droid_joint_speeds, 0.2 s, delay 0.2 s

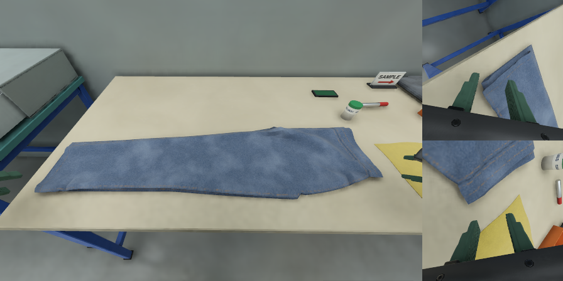R joints -25 75 51 123 53 -63 -49, 448 -542 78, 59 -21 -78, 76 -16 63, 41. L joints -45 67 67 124 72 -49 69, 407 527 67, 62 -2 -78, 62 -59 51, 41. Torso joints 379. Base. Head 0 48. Camera 203 0 460, 67 0 -74, 0 -100 0

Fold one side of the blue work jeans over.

[0.13, 0.32, 0.09, -0.30, 0.61, -0.43, 0.20, 0.52, 0.05, 0.41, 0.20, -0.28, 0.31, -0.63, -0.39, 0.51, 0.000, 0.000, 0.000, 0.00, 0.00, 0.00]
